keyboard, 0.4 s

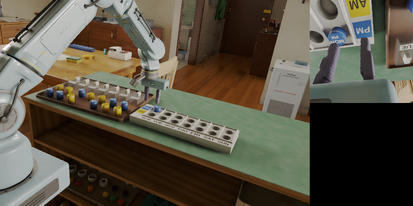R 4 392 965, 0 100 0, -91 0 42, 37. Base. Camera 469, 3 39 92, 100 -8 0

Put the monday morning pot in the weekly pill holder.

> a84 r7 w30 q7
